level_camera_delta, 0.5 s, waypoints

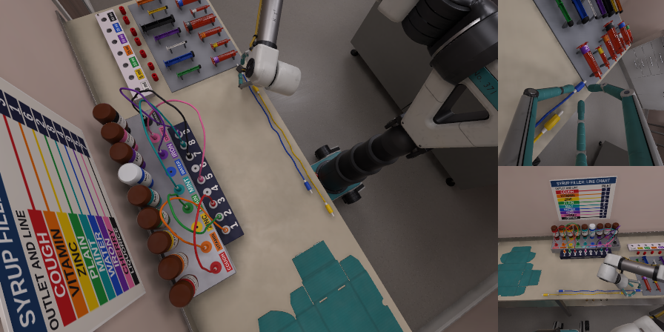R 33 738 571, -32 71 63, 61 -35 71, 32, tips 0 -23 200, 20 11 200, -19 11 200. Base. Camera 784, 6 96 26, 100 -7 0

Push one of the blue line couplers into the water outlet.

R488530525501500500500i500500500m500500500 B500500500
